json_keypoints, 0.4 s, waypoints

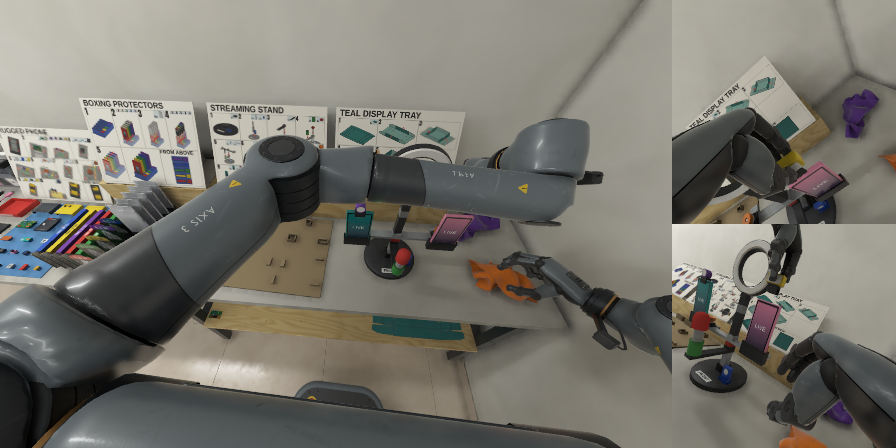R 433 -402 187, 32 49 -81, 82 28 49, 37, tips 17 20 123, 26 73 124, 6 73 125, -13 40 66. L 532 -263 350, 3 0 -100, -100 -1 -3, 9, tips 16 -32 123, 24 -58 125, 6 -58 125, -14 -43 56. Head 6 50. Camera 127 9 708, 64 7 -77, 10 -99 0
{"right": {"points": [394.9, -459.9, 284.3, 409.7, -409.7, 172.6, 456.3, -393.5, 200.4], "thumb": [17.0, 20.1, 123.1], "index": [25.9, 73.3, 124.3], "middle": [5.6, 73.1, 124.7], "ring": [-13.1, 40.2, 66.4]}, "left": {"points": [528.5, -262.6, 469.7, 517.7, -262.6, 349.3, 547.1, -262.5, 350.2], "thumb": [16.4, -31.9, 123.2], "index": [24.5, -57.9, 124.9], "middle": [5.6, -57.7, 124.6], "ring": [-13.6, -43.3, 56.1]}, "head": [0.102, 0.873]}

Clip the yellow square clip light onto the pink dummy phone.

{"right": {"points": [394.4, -461.1, 283.8, 409.2, -410.8, 172.3, 455.8, -394.7, 200.1], "thumb": [16.3, 19.3, 123.4], "index": [25.8, 73.2, 124.3], "middle": [5.6, 73.9, 124.7], "ring": [-13.2, 40.0, 66.2]}, "left": {"points": [528.7, -263.1, 459.1, 522.8, -263.3, 338.8, 542.8, -263.3, 339.5], "thumb": [22.8, -68.9, 105.2], "index": [22.5, -37.2, 115.0], "middle": [5.6, -39.3, 114.4], "ring": [-13.4, -43.3, 56.1]}}
